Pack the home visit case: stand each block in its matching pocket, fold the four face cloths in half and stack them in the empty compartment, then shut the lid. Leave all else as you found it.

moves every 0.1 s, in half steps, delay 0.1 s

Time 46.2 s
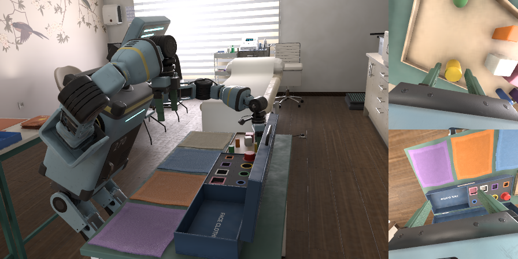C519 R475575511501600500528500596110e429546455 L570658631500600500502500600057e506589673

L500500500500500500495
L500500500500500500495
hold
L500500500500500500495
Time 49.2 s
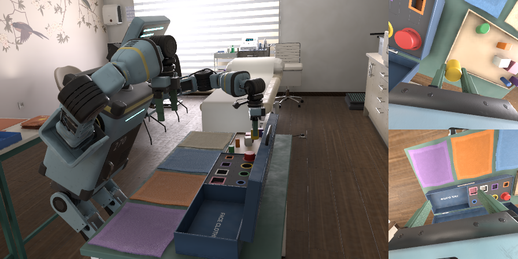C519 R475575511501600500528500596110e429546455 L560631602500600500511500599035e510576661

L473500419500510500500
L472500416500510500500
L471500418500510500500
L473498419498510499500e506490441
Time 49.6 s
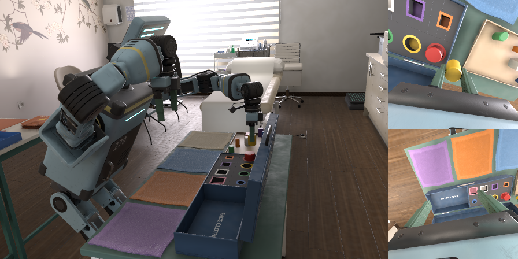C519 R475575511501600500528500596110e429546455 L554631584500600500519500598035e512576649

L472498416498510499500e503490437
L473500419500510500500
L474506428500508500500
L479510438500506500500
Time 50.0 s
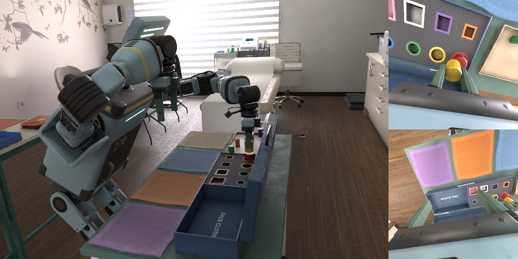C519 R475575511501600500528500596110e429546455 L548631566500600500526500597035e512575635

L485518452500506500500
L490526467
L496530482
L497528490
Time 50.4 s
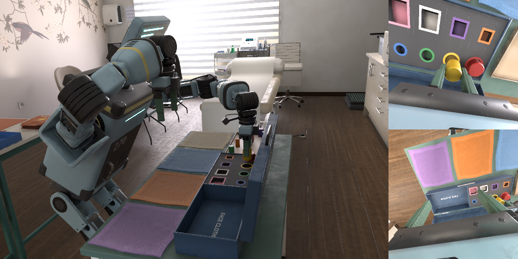C519 R475575511501600500528500596110e429546455 L546636558500600500528500596035e512578628

L498520495
L499512497
hold
hold
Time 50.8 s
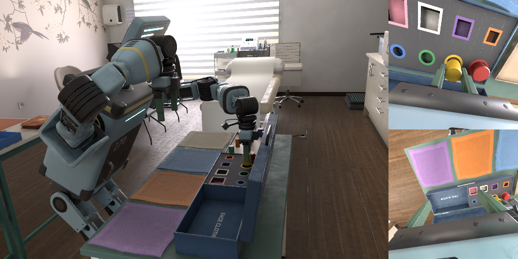C519 R475575511501600500528500596110e429546455 L546639558500600500528500596035e512579627

L500500500
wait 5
L497502501
L497506501
L500510500
L500510500
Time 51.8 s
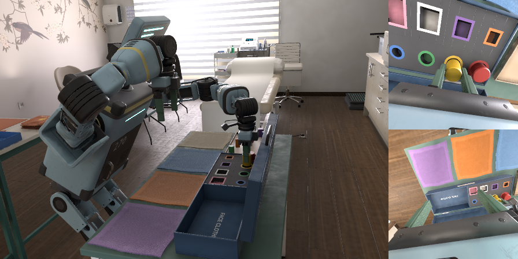C519 R475575511501600500528500596110e429546455 L545641558500600500528500596035e512580627

L500510500
L500510500
L500510500
L500510500
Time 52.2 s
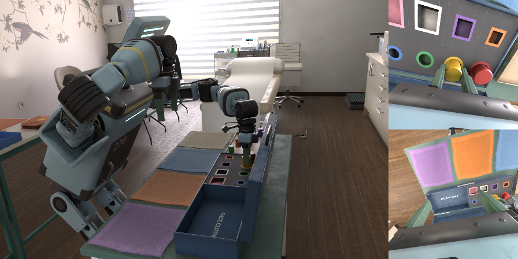C519 R475575511501600500528500596110e429546455 L545643558500600500528500596035e512581627

L500510500
L500508500
L500508500
L500510500
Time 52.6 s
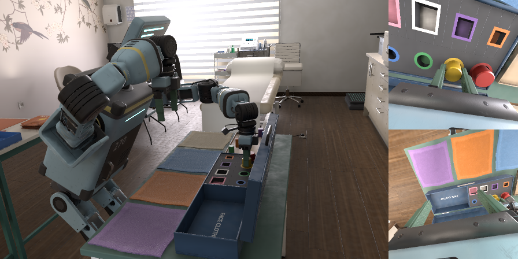C519 R475575511501600500528500596110e429546455 L545645558500600500528500596035e512582627

L500510500
L500508500
L500508500
L500500500
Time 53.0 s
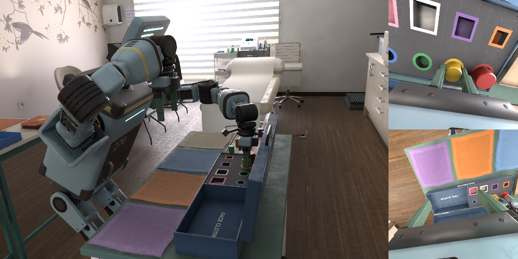C519 R475575511501600500528500596110e429546455 L545646558500600500528500596035e512583627

hold
hold
hold
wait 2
L500500500500500500514
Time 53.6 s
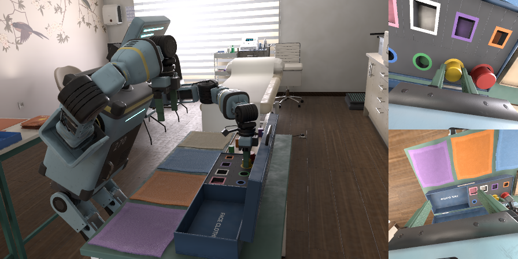C519 R475575511501600500528500596110e429546455 L545646558500600500528500596035e512583627

hold
hold
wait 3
L500494500
L500486500
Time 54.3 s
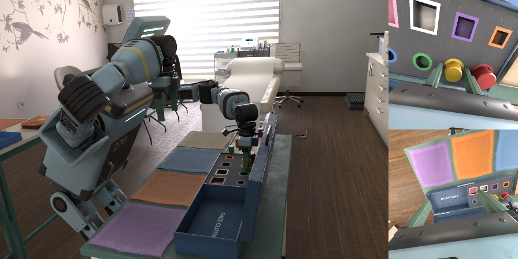C519 R475575511501600500528500596110e429546455 L545646558500600500528500596049e512583627

L499474502
L500464506
L497462520
L496466535500498500500
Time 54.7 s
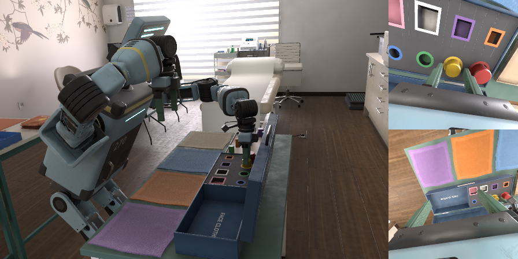C519 R475575511501600500528500596110e429546455 L545639559500600500528500596049e512579630

L494474555500496500500
L490486573500496500500
L489494581500494500500
L489500585499494502500
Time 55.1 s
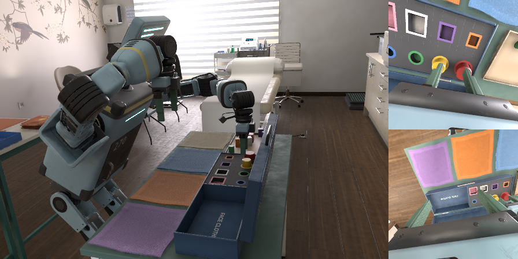C519 R475575511501600500528500596110e429546455 L544635572501600500526500597049e512577646

L489504585501494503500
L489506585502492501500e485494579
L489504587500492500500
L489504587500492500500
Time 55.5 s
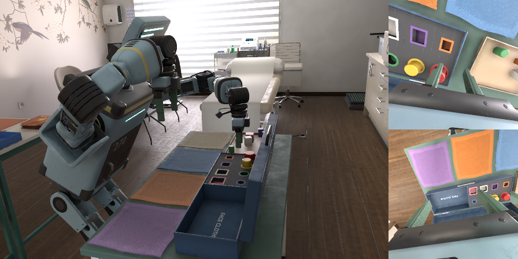C519 R475575511501600500528500596110e429546455 L541636591500600500520500598049e509576664

L490504583500492500500
L491508581501494503500
L491514575501494503500
L491522569
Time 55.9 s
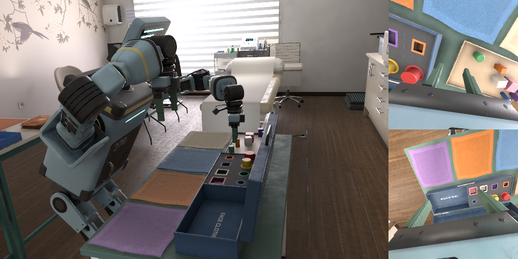C519 R475575511501600500528500596110e429546455 L539637610500600500515500599049e502578680

L492528561500496500500
L493534551e477508536
L494534540500498500500e479508531
L497530533
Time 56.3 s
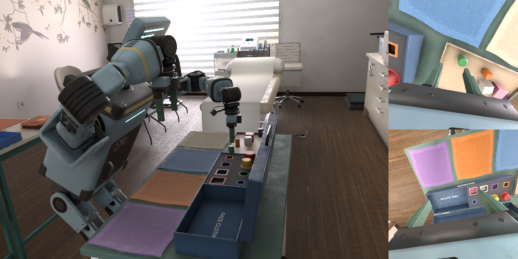C519 R475575512501600500528500596110e429546455 L537642621500600500512500599049e498581688

L498524525
L499514516
hold
hold
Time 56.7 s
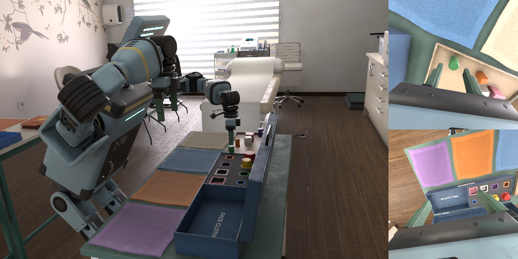C519 R475575511501600500528500596110e429545455 L537648627500600500512500599049e495583692

hold
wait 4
L500506500
L500512500
L500522500500498500500
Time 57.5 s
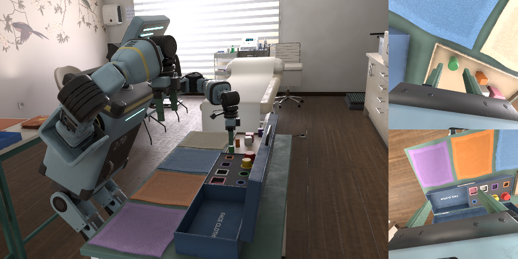C519 R475575511501600500528500596110e429545455 L537648627500600500512500599049e495583692

L501530498
L500534500
L500532500
L500522500
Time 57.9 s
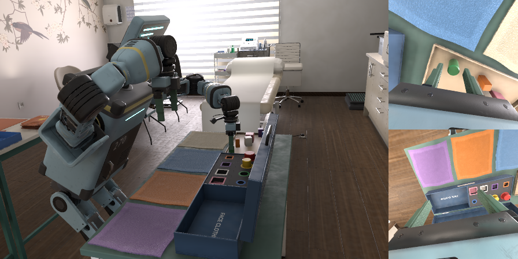C519 R475575511501600500528500596110e429545455 L537655627500600500511500599049e495586691

L500514500
L500506500
hold
L500500500500500500495
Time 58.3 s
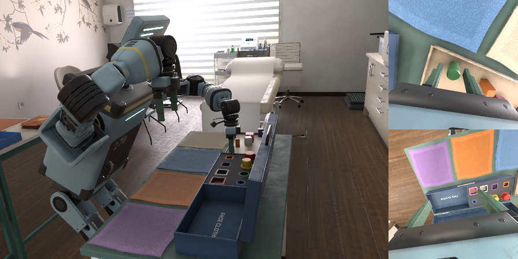C519 R475575511501600500528500596110e429545455 L537658627500600500511500599049e495587691

hold
L500500500500500500495
hold
L500500500500500500495
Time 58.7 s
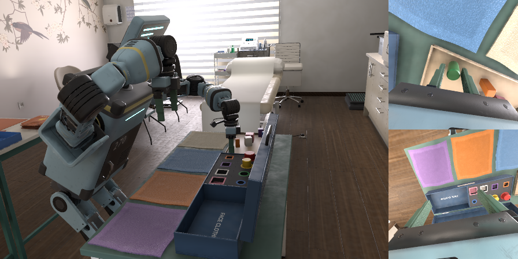C519 R475575511501600500528500596110e429545455 L537658627500600500511500599039e495587691

hold
L500500500500500500495
hold
L500500500500500500495
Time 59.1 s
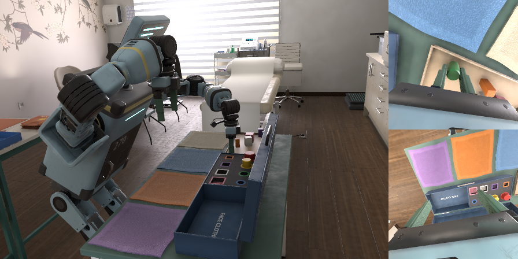C519 R475575511501600500528500596110e429545455 L537658627500600500511500599029e495587691

hold
hold
L500500500500500500495
L500500500500500500495
L500500500500500500504
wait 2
L500494500
L500484500
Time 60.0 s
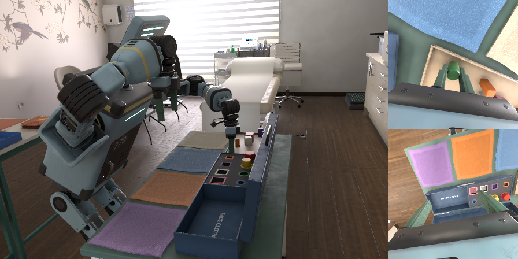C519 R475575511501600500528500596110e429545455 L537657627500600500511500599027e495587691

L500468500
L499454497
L500444487
L502440477e513472481
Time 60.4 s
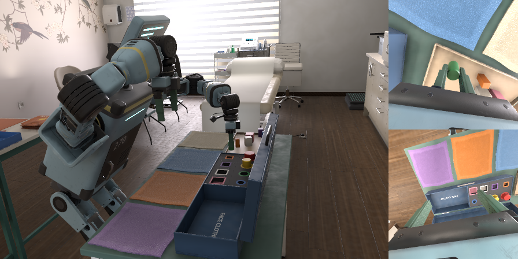C519 R475575511501600500528500596110e429545455 L537648626500600500511500599027e495584691

L503440461502502501500e518466472
L502440446
L503446436500504500500
L503458431
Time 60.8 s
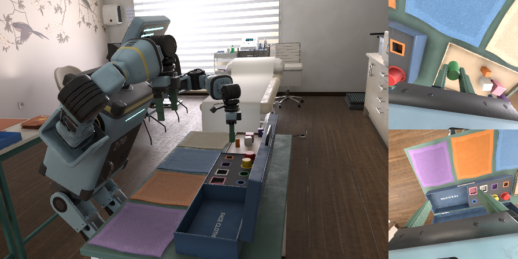C519 R475575511501600500528500596110e429546455 L537635615500600500513500599027e500577683

L504468423500504500500
L503480418500506500500
L502490414500506500500
L503498412500506500500e525488422
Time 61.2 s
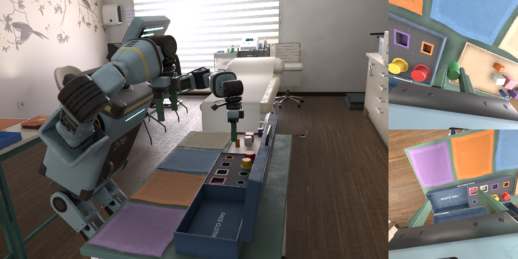C519 R475575511501600500528500596110e429546455 L538630597500600501517500599027e507575668

L503500412500506500500
L503500412498506499500
L503502412498506499500
L506500411501506498500
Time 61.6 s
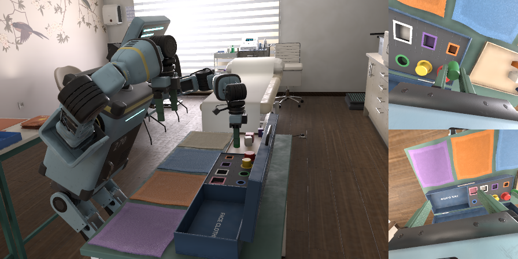C519 R475575511501600500528500596110e429546455 L539630577499600500521500598027e511574649

L504500410501506498500
L504500410498506499500
L503500412498506499500
L504500415
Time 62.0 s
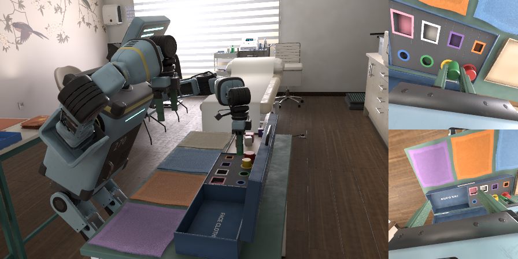C519 R475575511501600500528500596110e429546455 L539630557499600500526500597027e512575629

L504506423501504498500
L502512435501504498500
L501522456498504499500
L501528473498502499500
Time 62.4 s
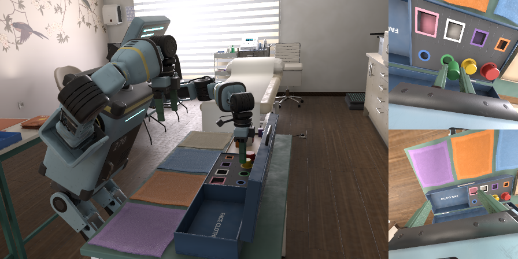C519 R475575511501600500528500596110e429546455 L540633543499600501528500596027e509578614

L501530484
L501528490
L502520494
L501512498
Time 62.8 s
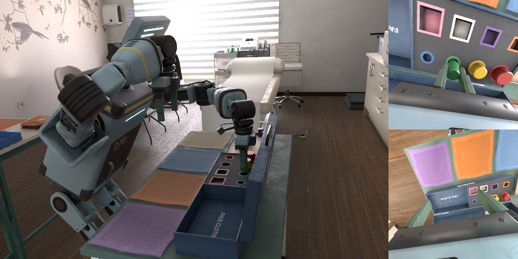C519 R475575511501600500528500596110e429546455 L540639540500600500528500596027e508581610

L500506500
L500502500
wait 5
L500502500
hold
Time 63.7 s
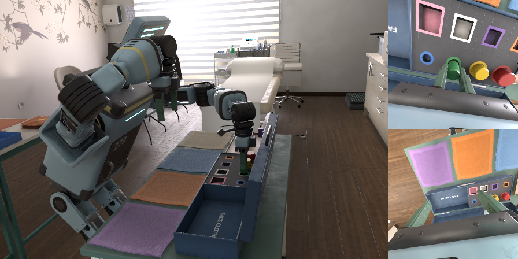C519 R475575511501600500528500596110e429546455 L540640540500600500528500596027e508581610

L499506502
L499508502
L500510500
L500510500
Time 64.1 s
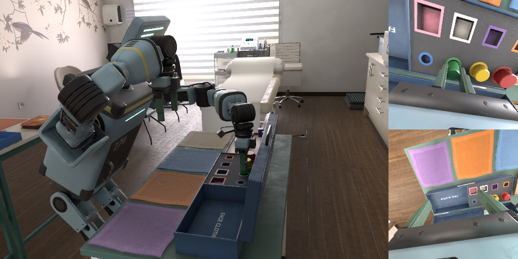C519 R475575511501600500528500596110e429546455 L540641540500600500528500596027e508582611

L500510500
L500510500
L500510500
L498510499
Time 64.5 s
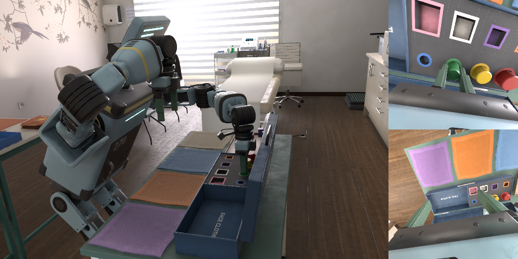C519 R475575511501600500528500596110e429546455 L540643540500600500528500596027e508583610

L500510500
L500508500
L500508500
L500510500e500498500
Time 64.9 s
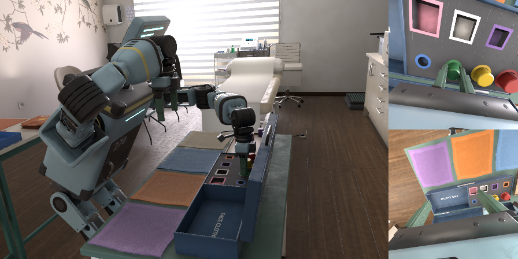C519 R475575511501600500528500596110e429546455 L540645540500600500528500596027e508585610

L500508500
L500508500
hold
L500500500
hold
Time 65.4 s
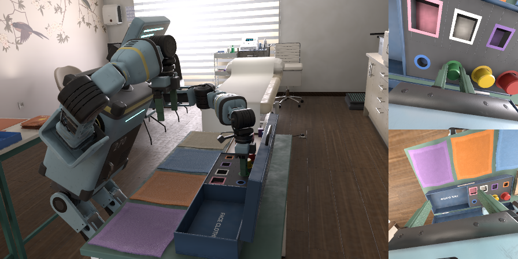C519 R475575511501600500528500596110e429546455 L540646540500600500528500596027e508584610

hold
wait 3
L500500500500500500514
hold
hold
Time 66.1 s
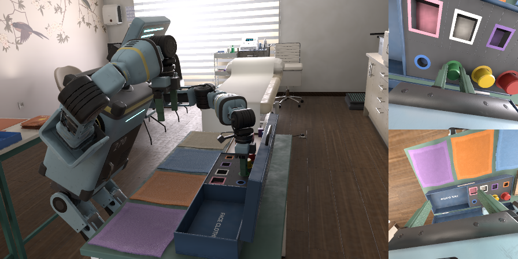C519 R475575511501600500528500596110e429546455 L540646540500600500528500596028e508584610

hold
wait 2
L500494500
L500486500
L502474501
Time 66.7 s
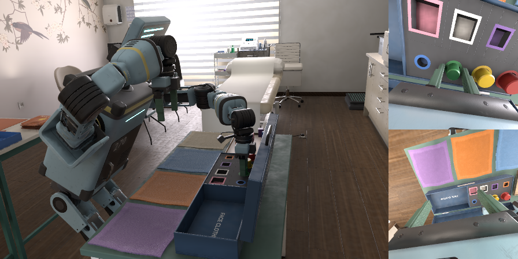C519 R475575511501600500528500596110e429546455 L540645540500600500528500596041e508583611

L502464505500498500500
L505458517500494500500
L508462532501490498500
L516470552503482499500
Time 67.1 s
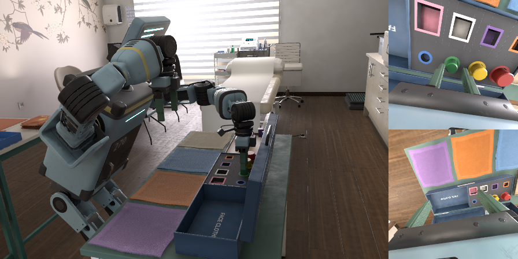C519 R475575511501600500528500596110e429546455 L541637543500600500525500597041e509578615

L521482569503476499500
L524492578501474496500
L526498583501472496500
L525502585503470497500
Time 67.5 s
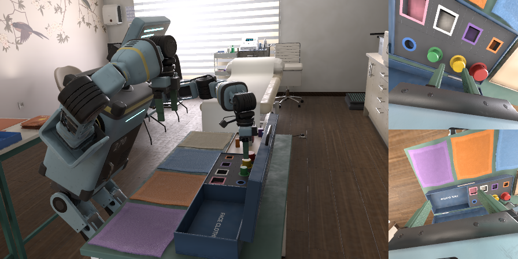C519 R475575511501600500528500596110e429546455 L545634558503600502507498600041e512576630

L525504585503470497500
L525506585503472497500
L525504585503472497503e499490563
L525504585503472497500
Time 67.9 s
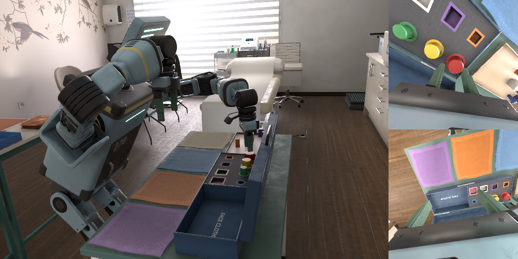C519 R475575511501600500528500596110e429546455 L551635577504600505485496599041e512575645

L526504583501472498500
L525504585501472498500
L525504585503472497500
L526504583503472497500
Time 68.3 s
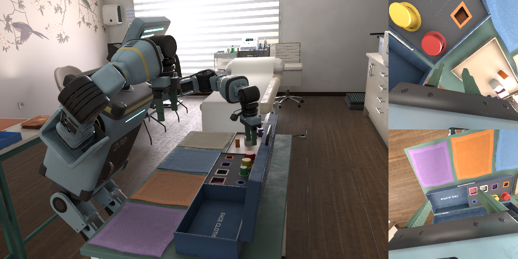C519 R475575511501600500528500596110e429546455 L556635594505600506466496594044e511575655

L526504583503472497500
L526504583503472497500
L525504585503472497500e485500543
L525504585501472496500e486500542
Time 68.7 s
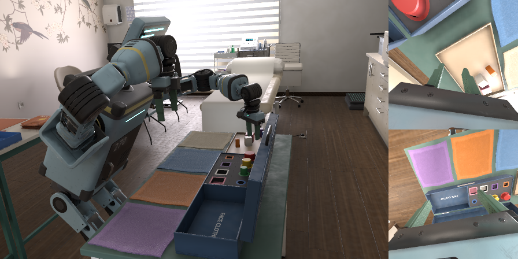C519 R475575511501600500528500596110e429546455 L563636615506599510444495583044e507576668

L526504583502472494503e486502535
L525506585503472497500e486504533
L525504585503472497500e488504530
L525504585503472497500e489504526
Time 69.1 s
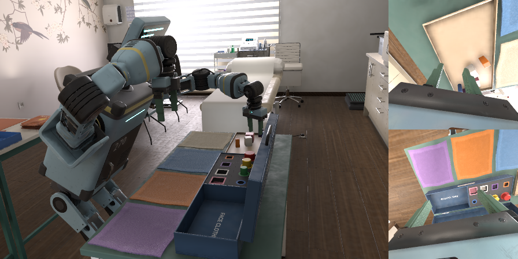C519 R475575511501600500528500596110e429546455 L568637634506599513428496569047e504577676

L525506585503472497500
L525504585501472496500
L526504583502472494500
L525504585504472495500
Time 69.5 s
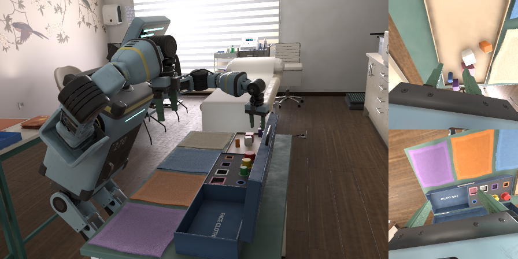C519 R475575511501600500528500596110e429546455 L573638651505599515416496554047e502578680

L524506583503472497500
L524508578503474497500
L522514571503476497500
L520520564501480496500
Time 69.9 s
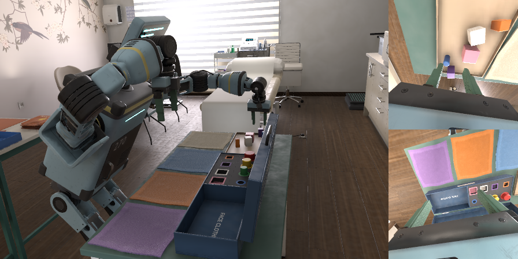C519 R475575511501600500528500596110e429546455 L579640671504598519405498532047e502581681

L518526557501484496500
L515526548501486496500
L512524538503490499500
L508518526503494499500
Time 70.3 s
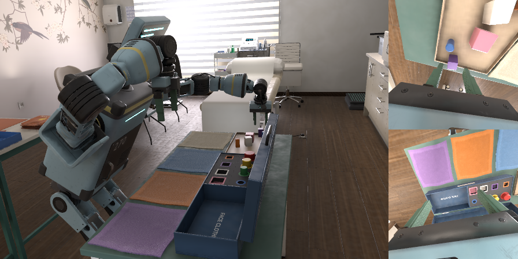C519 R475575511501600500528500596110e429546455 L582645683504598520402500520047e504585678

L505512515501496498500
hold
L500500500500498500500
L500500500
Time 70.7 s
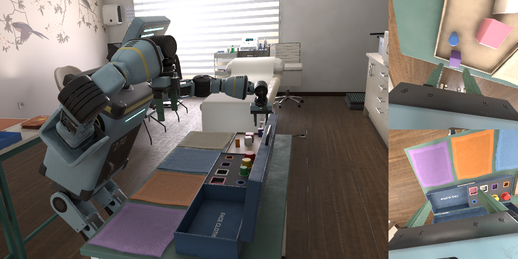C519 R475575511501600500528500596110e429546455 L583648686504598520402500518047e504586677

hold
hold
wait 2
L498506499
L498512499500496500500
